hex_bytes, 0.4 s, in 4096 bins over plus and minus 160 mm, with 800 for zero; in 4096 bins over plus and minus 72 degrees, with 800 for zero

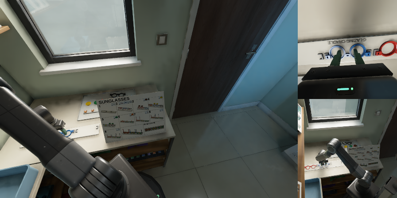R -600 751 407, 1 100 0, -98 1 -20, 39. Base. Head -46 45. Camera 777, 0 71 70, 100 0 0

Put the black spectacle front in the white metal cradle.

7D97CA65C7FB800807A54800800800800800
